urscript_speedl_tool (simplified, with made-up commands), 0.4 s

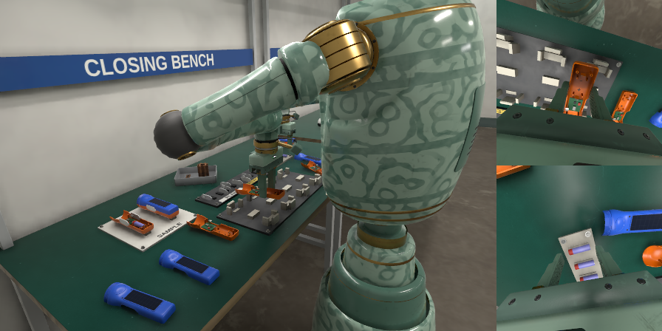R 133 405 1287, 0 100 0, 77 0 -63, 60. L 35 371 782, -1 100 0, -56 -1 -83, 38. Base. Camera 452, -2 35 94, 100 5 0

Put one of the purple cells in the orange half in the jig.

right: speedl(in_tool([0.000, 0.000, 0.000, 0.00, 0.00, 0.00]), a=5)
right: rq_move(116)
left: speedl(in_tool([-0.014, -0.137, 0.018, 0.00, 0.01, 0.06]), a=5)
left: rq_move(190)
set_base([0.000, 0.000, 0.000])
